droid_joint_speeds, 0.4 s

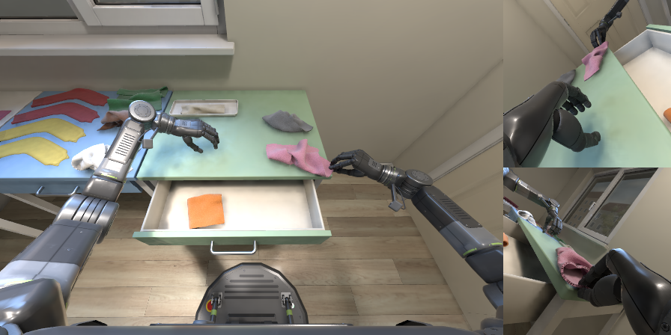R joints 19 56 -24 80 152 -53 -103, 496 -295 774, 39 63 -67, 35 57 74, 0, tips 15 35 126, 21 50 126, 4 50 127, -12 47 122, -28 49 109. L joints 52 28 -26 68 92 -82 -69, 566 162 800, 4 -33 -94, -12 93 -34, 46, tips 15 -16 125, 21 -77 126, 4 -77 125, -13 -78 122, -28 -80 110. Torso joints 216. Base. Head 0 48. Camera 128 -1 1291, 58 0 -82, 0 -100 0

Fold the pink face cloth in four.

[0.01, 0.20, 0.04, 0.34, -0.29, 0.30, 0.46, 1.00, 0.000, 0.004, -0.001, 0.000, 0.000, 0.000, 0.000, 0.000, 0.000, 0.000, 0.000, 0.000, 0.000, 0.000, 0.000, -0.03, 0.04, 0.04, 0.07, 0.01, 0.04, 0.23, 0.52, 0.000, 0.000, 0.000, 0.000, 0.000, 0.000, 0.000, 0.000, 0.000, 0.000, 0.000, 0.000, 0.000, 0.000, 0.000, -0.002, 0.000, 0.000, 0.000, 0.00, 0.00]
